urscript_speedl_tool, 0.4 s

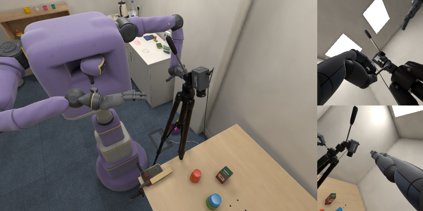R -110 524 440, 62 79 1, 79 -62 0, 26, tips 52 88 63, 26 130 85, 7 130 85. L 157 620 752, 49 1 -87, 19 97 12, 5, tips 17 -26 105, 26 -47 106, 7 -47 106. Camera 1299, 0 75 66, 100 0 0

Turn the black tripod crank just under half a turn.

speedl(in_tool([0.000, 0.000, 0.000, 0.00, 0.00, 0.00]), a=5) # right
rq_move(177) # right
set_thumb([0.000, 0.000, 0.000]) # right
set_index([0.000, 0.000, 0.000]) # right
set_middle([0.000, 0.000, 0.000]) # right
speedl(in_tool([-0.003, -0.032, 0.001, -0.01, 0.00, 0.71]), a=5) # left
rq_move(255) # left
set_thumb([0.000, 0.000, 0.000]) # left
set_index([0.000, 0.000, 0.000]) # left
set_middle([0.000, 0.000, 0.000]) # left
